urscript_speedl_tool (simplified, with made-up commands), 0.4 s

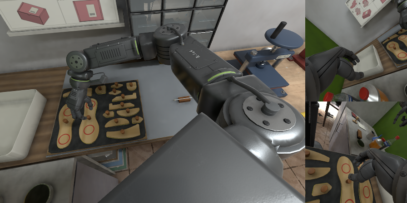R -258 477 268, 1 100 0, -41 0 -91, 31, tips 13 18 105, 20 61 105, 6 61 105, -8 34 56, -18 33 50. L -482 318 -23, -14 94 31, 40 34 -85, 30, tips 13 -18 105, 20 -61 106, 6 -61 106, -8 -34 55, -18 -33 50. Base. Head -40 56. Camera 600, 0 83 56, 100 0 0

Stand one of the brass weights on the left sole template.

right: speedl(in_tool([0.072, -0.236, 0.030, -0.21, 0.33, 1.05]), a=5)
right: rq_move(83)
right: set_thumb([0.000, -0.028, 0.000])
right: set_index([0.000, 0.026, 0.000])
right: set_middle([0.000, 0.026, 0.000])
right: set_ring([0.000, 0.000, 0.000])
right: set_little([0.000, 0.000, 0.000])
left: speedl(in_tool([0.001, -0.001, 0.000, 0.00, 0.00, 0.00]), a=5)
left: rq_move(159)
left: set_thumb([0.000, 0.000, 0.000])
left: set_index([0.000, 0.000, 0.000])
left: set_middle([0.000, 0.000, 0.000])
left: set_ring([0.000, 0.000, 0.000])
left: set_little([0.000, 0.000, 0.000])
set_base([0.000, 0.000, 0.000])
set_head([0.00, 0.00])
